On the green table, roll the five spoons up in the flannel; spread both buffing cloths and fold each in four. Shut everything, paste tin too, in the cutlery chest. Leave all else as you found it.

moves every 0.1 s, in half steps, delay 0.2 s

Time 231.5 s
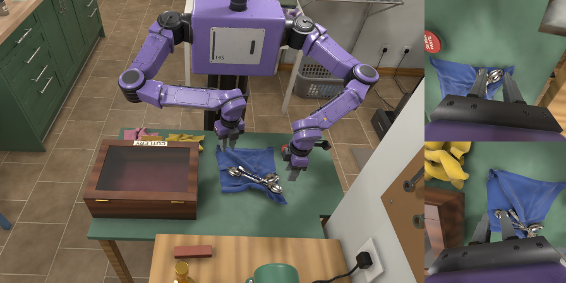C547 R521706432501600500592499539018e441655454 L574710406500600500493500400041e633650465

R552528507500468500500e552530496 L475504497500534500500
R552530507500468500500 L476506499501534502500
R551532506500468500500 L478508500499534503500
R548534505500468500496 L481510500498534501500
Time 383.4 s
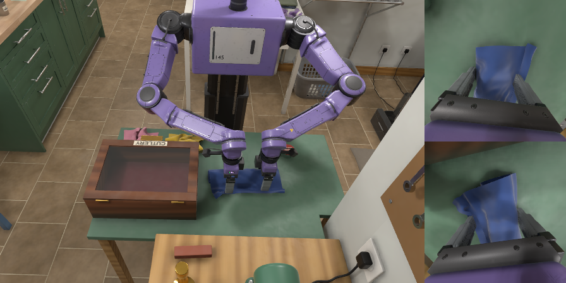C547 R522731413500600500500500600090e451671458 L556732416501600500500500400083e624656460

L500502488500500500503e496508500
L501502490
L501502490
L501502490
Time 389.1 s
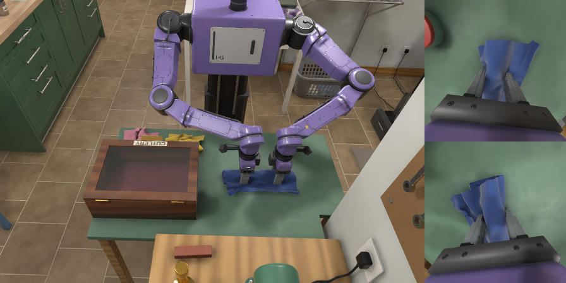C547 R537730418500600500500500600045e463671456 L569730418500600500500500400043e634655467

hold
hold
hold
R500502500 L500502500
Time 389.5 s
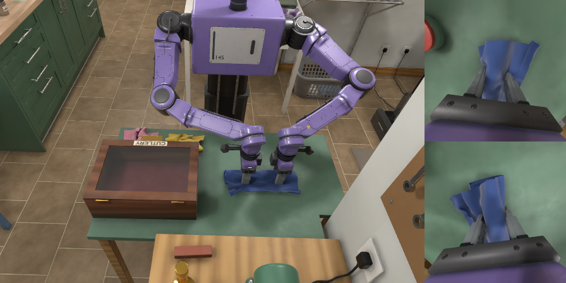C547 R538730418500600500500500600045e463671456 L569730418500600500500500400042e634654467

R500504500 L500504500
R500506500 L500506500500502500503
R500508500 L500508500
R499508498 L500508500
L502508499500500500497
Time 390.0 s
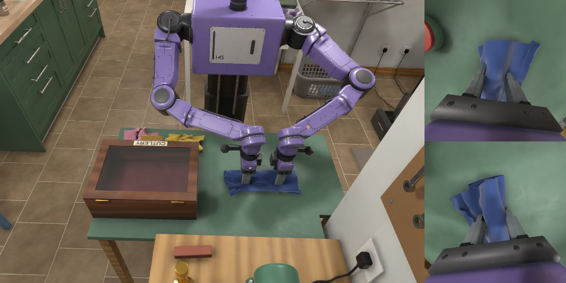C547 R538731418500600500500500600046e463671456 L569731418500600500499500400046e634655467

R499506498
R501506497
hold
hold
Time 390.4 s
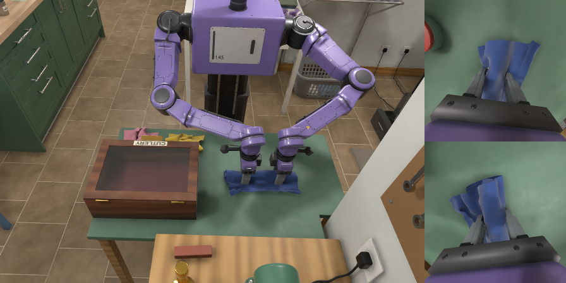C547 R538731418500600500500500600046e463671456 L569731418500600500499500400044e634655467

hold
R501500497
hold
hold
hold
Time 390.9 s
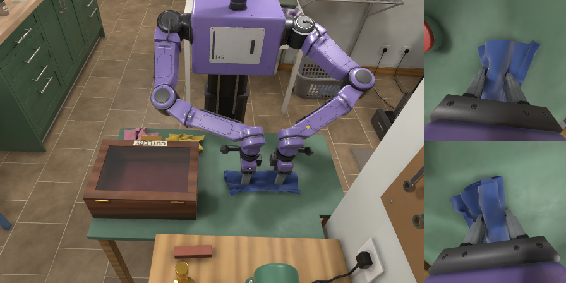C547 R538731418500600500500500600045e463671456 L569731418500600500499500400044e634655467

R501504497500500500504 L501508497500500500503
R501504497502500499508 L501508497500500500508
R501504497 L501508494
R500502496502500499504 L501502494500500500504
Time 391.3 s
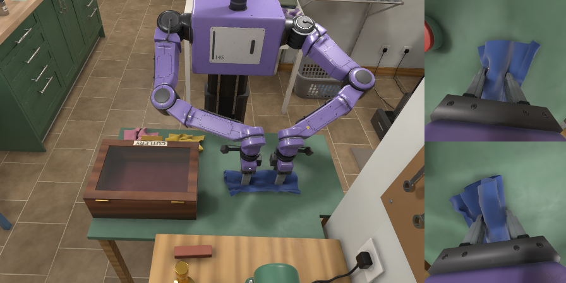C547 R538731417500600500500500600053e464671456 L570731418500600501499501400052e633655467

R500502496 L500502493
R500502496500500500505 L500502493499500498505
R500502493 L500504493
R500502493500500500504 L500504493498500501505
